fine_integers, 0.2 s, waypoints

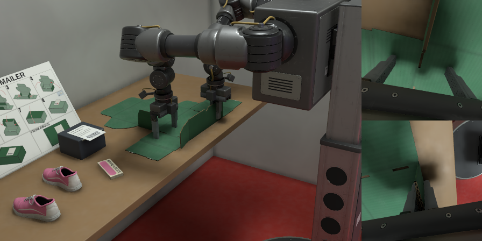R 406 -87 26, 0 0 -100, -100 1 0, 11. L 517 96 15, 1 0 -100, -2 -100 0, 100. Base. Camera -397 1262 730, 53 -74 -42, -82 -57 -5
40632,-8713,2647,-22091,22332,-35,1067,51680,9567,1468,31411,-295,80,10019,0,0,0

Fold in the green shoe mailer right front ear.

41092,-8884,2434,-22099,22338,-30,3252,51651,9659,-238,31447,-361,-28,10047,0,-1,1
